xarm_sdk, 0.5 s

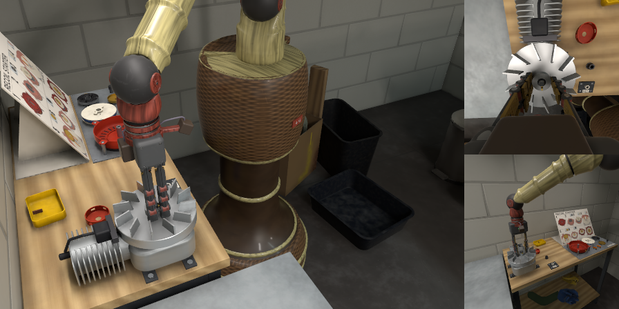R 287 -707 125, 0 1 -100, -91 42 1, 42. Base. Camera 831 -1110 718, -52 62 -58, 77 64 0
arm.set_servo_cartesian([286.7, -706.6, 125.5, 179.7, 0.5, -115.0])
arm.set_gripper_position(273)
base.move(0.0, 0.0, 0.0)

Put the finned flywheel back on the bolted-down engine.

arm.set_servo_cartesian([286.4, -706.1, 124.7, 179.7, 0.6, -115.0])
arm.set_gripper_position(352)
